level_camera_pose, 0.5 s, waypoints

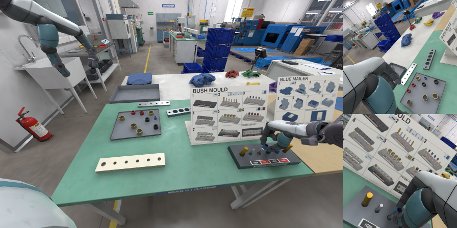R 424 427 304, 0 100 1, -8 -1 100, 3, tips 22 40 153, 24 73 155, 9 55 79. L -309 120 399, 1 100 0, -43 0 -90, 75, tips 22 -10 153, 30 -106 155, 6 -105 154. Base. Head 26 39. Camera 1374, 0 64 77, 100 0 0
R606607326500600501492499600003t500500500i500500500m500500500 L423530350501600500457500410075t500500500i500500500m500500500 B500500500 E500500

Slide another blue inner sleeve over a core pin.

R606611327499600501492499600000t501510497i502490497 Lm500501500
